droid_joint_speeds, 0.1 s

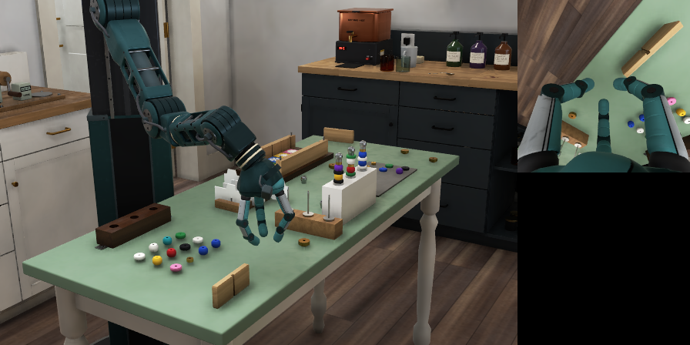R joints -27 40 63 26 -67 143, 576 311 109, 3 7 -100, -48 -88 -8, 35, tips 0 -26 152, 22 13 152, -22 13 152. Torso joints 723. Base. Camera 1830 151 644, -95 11 -30, 12 99 -2

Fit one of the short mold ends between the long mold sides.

[0.39, -0.04, -0.23, 0.08, 0.29, -0.06, 0.77, 0.000, 0.000, 0.000, 0.000, 0.000, 0.000, 0.000, 0.000, 0.000, 0.000, 0.000, 0.000, 0.00]
